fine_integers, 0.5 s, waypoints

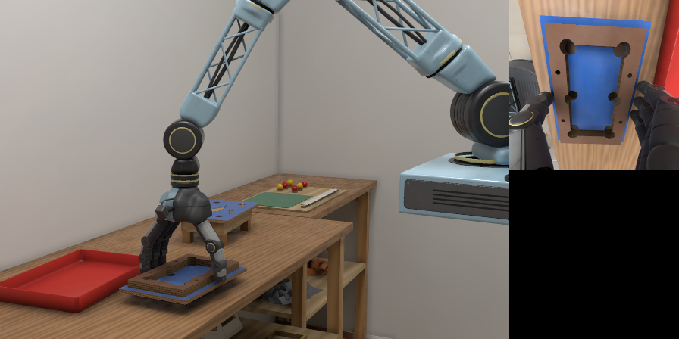R 606 339 56, 1 0 -100, 100 4 1, 146, tips 0 -86 176, 30 83 178, 0 83 178, -30 83 178. Camera -265 1536 495, 50 -85 -15, -86 -50 0
60576,33943,5618,21702,22649,43,14588,0,-8570,17571,3034,8330,17823,0,8348,17812,-3034,8346,17821

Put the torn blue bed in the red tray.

61379,32251,10131,21612,22756,-62,15230,0,-9407,17464,3034,9177,17721,0,9172,17711,-3034,9171,17719
